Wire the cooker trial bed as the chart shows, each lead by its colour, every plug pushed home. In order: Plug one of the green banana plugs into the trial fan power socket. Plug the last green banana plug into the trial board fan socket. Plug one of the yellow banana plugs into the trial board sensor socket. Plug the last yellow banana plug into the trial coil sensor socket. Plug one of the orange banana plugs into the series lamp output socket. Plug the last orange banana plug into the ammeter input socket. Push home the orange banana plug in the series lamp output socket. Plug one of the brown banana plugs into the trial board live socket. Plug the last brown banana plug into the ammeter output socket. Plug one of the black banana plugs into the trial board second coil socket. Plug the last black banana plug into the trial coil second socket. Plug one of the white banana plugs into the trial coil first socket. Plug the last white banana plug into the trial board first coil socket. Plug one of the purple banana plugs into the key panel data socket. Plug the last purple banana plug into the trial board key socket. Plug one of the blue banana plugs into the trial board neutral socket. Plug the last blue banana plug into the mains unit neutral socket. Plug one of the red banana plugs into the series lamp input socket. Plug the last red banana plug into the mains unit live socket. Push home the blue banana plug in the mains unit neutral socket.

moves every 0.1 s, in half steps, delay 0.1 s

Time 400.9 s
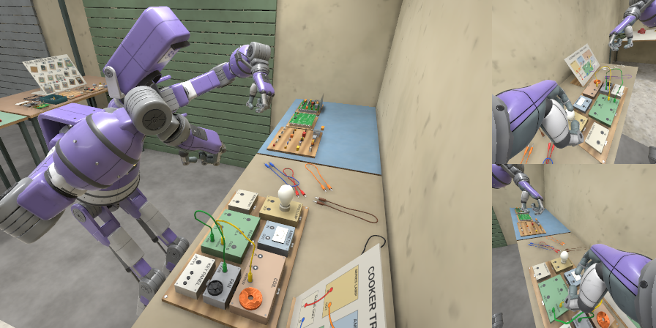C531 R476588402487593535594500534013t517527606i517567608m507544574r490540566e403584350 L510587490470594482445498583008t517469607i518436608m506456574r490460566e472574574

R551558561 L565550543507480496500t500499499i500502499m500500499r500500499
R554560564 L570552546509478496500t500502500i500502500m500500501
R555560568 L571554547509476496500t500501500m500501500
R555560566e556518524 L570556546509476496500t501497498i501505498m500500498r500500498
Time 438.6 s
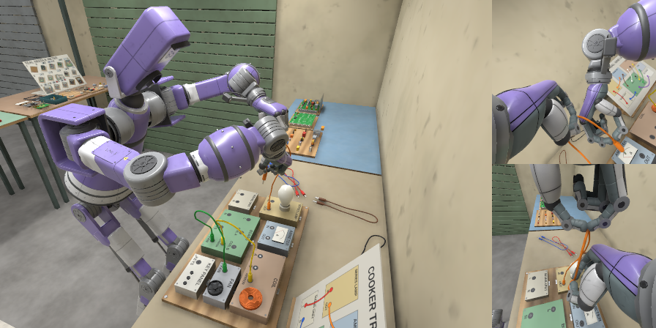C531 R516615433465591523577514562000t517536607i519554609m506543574r490540566e448585379 L524590440525592470434539564000t518460607i519447609m506455563r490457556e492571544

Rt501505497i501494497m500500497r500500497
Rt501506497i501494497m500500497
Ri501494496m500500497r500500497
Rt501507497i502493496m500500497r500500497
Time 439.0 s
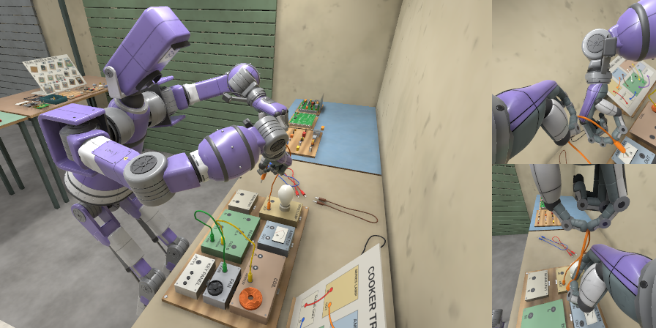C531 R516615433465591523577514562000t518536606i519553608m506544572r490540563e448585379 L524590440525592470434539564000t518460607i519447609m506455563r490457556e492571544

Rt501508496i502492495m500500497
Rt501509496m500500497r500500497
hold
Rt501510495i497492495m500500497r500501498
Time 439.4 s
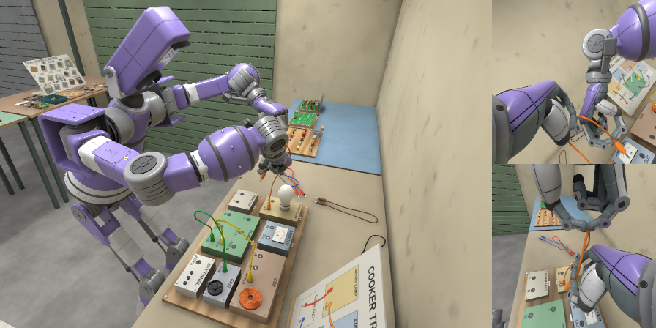C531 R516615433465591523577514562000t517536606i524552608m506544567r490540560e448585379 L524590440525592470434539564000t518460607i519447609m506455563r490457556e492571544

Rt501509496m500500497r500501498
Rt501505498i496496498m500500497 Lt500495497i500504497r500500501
Rm500501498r500501498 Lt500501498i500499498m500501503r500501503
Ri497495497 Lt500508500i499491499m500502507r500503507
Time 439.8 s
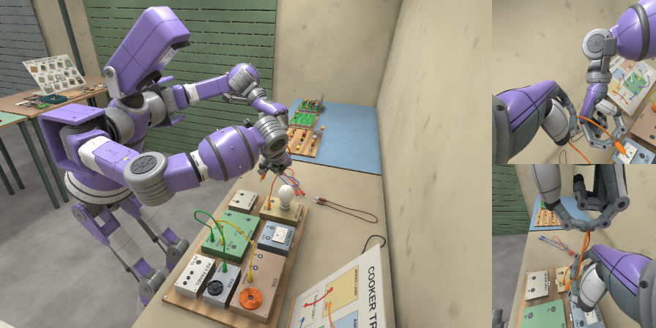C531 R516615433465591523577514562000t517536606i523552608m506544564r490541557e448585379 L524590440525592470434539564000t518460607i519447609m506455563r490457556e492571544

Rr500502499 Lt500513501i498487500m500500506r500501507
Lt500512502i498488501m500500506r500501506
Lm500500505r500501504
Rt501506497i501494496 Lt500502499
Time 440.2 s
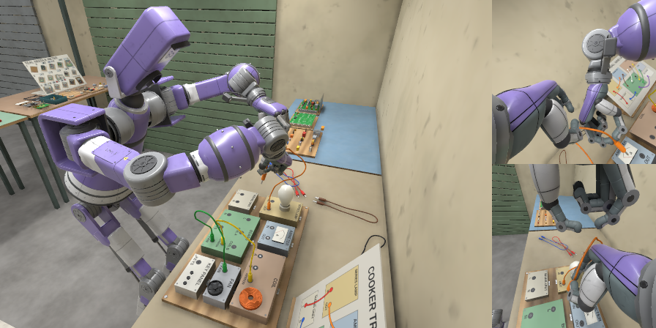C531 R516615433465591523577514562000t517536607i519553609m506545563r490543556e448585379 L524590440525592470434539564010t517471607i517435608m507456570r490459564e492571544

Ri501493496
L497494503
Rt501507497 L492474510
R501506498 L492456523498502499500
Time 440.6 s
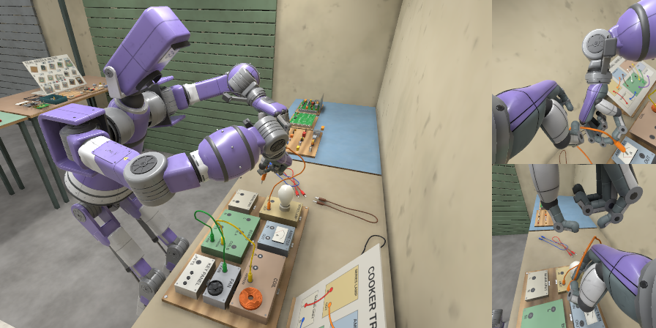C531 R516615433465591523577514562000t517536607i519553609m506545563r490543556e448585379 L524589440525592470434539564013t518473606i517433608m507457574r490460566e491570545

R509526494498498494500 L502456547492506492500
R515548488497498488500i502492495 L517468572486512485500
R519564487498498484500 L534490588483516482500e448534601
R520574482497498482500t501508496 L544508596483516482500
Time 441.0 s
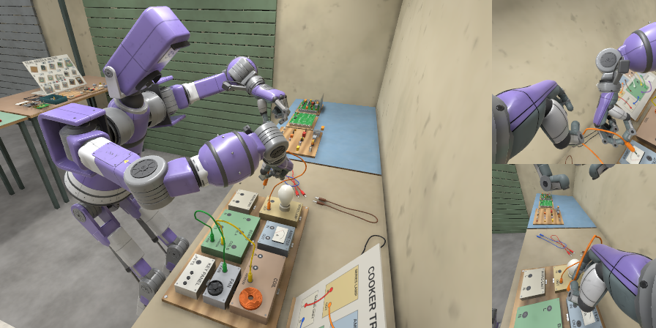C531 R518622431470593521577511562000t517536607i520552609m506545563r490543556e447590378 L526580451530587461441549564013t518473606i517433608m507457574r490460566e484574560

R518578483497498482500e487538489 L549524590485512483500
R516578483497498482500t501508496e487536489 L553530581488510485500
R511570489498498486500 L550532570491508488500
R505558495499500490500 L540528556494506491500
